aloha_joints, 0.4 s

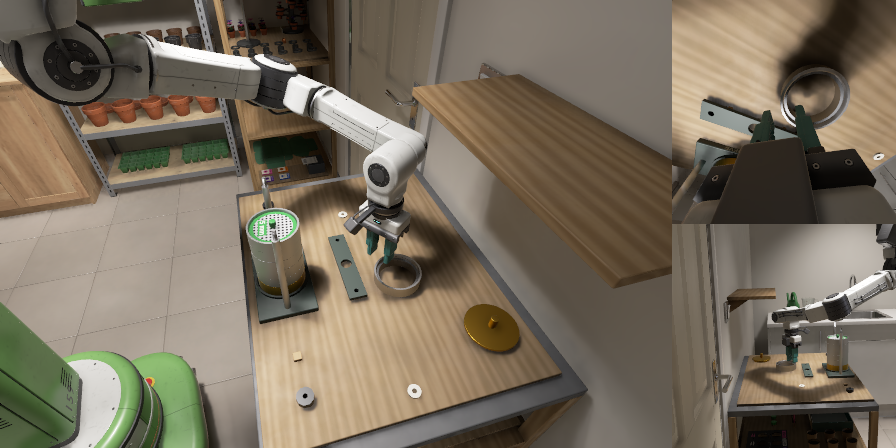R joints -25 70 99 85 -71 -80 -90, 776 -189 74, -1 0 -100, 45 -89 0, 32. Torso joints 548. Base. Camera 467 -651 658, 30 68 -67, 91 -42 -2
[-0.432, 1.224, 1.727, 1.486, -1.237, -1.398, -1.574, 0.34, 0.548, 0.000, 0.000, 0.000]

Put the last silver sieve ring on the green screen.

[-0.428, 1.216, 1.733, 1.475, -1.226, -1.388, -1.575, 0.34, 0.548, 0.000, 0.000, 0.000]
